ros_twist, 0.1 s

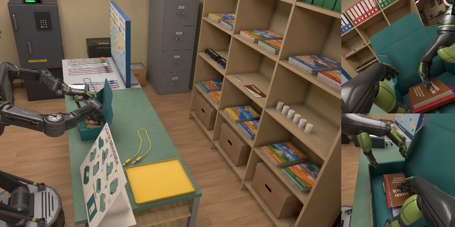R 499 -46 920, -40 19 -89, 60 79 -10, 80, tips 15 -1 125, 21 94 126, 5 94 125, -14 103 121, -27 95 107. L 505 71 975, 41 -20 -89, -91 2 -42, 81, tips 15 1 124, 22 -95 125, 4 -95 125, -13 -94 122, -28 -96 107. Base. Camera 372 -1544 1899, 34 78 -52, 93 -36 7

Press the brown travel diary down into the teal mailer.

right_twist: {linear: {x: 0.000, y: 0.000, z: 0.000}, angular: {x: 0.00, y: 0.00, z: 0.00}}
right_gripper: {position: 0.080}
right_thumb: {thumb_x: 0.000, thumb_y: 0.000, thumb_z: 0.000}
right_index: {index_x: 0.000, index_y: 0.000, index_z: 0.000}
right_middle: {middle_x: 0.000, middle_y: 0.000, middle_z: 0.000}
right_ring: {ring_x: 0.004, ring_y: -0.009, ring_z: 0.001}
right_little: {little_x: 0.000, little_y: 0.000, little_z: 0.000}
left_twist: {linear: {x: -0.103, y: 0.032, z: 0.015}, angular: {x: 0.09, y: 0.30, z: -0.55}}
left_gripper: {position: 0.081}
left_thumb: {thumb_x: 0.000, thumb_y: 0.000, thumb_z: 0.000}
left_index: {index_x: 0.000, index_y: 0.000, index_z: 0.000}
left_middle: {middle_x: 0.000, middle_y: 0.000, middle_z: 0.000}
left_ring: {ring_x: 0.000, ring_y: 0.000, ring_z: 0.000}
left_little: {little_x: 0.000, little_y: 0.000, little_z: 0.000}
cmd_vel: {linear: {x: 0.000, y: 0.000}, angular: {z: 0.00}}
